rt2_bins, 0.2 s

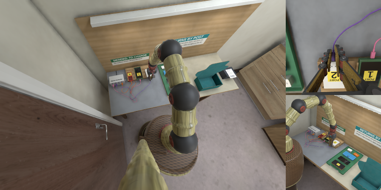R 629 194 54, 0 0 -100, -37 93 0, 9. Base. Camera 36 203 1054, 35 5 -93, 14 -99 0

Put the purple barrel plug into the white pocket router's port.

0 126 128 128 128 128 128 255 128 128 128
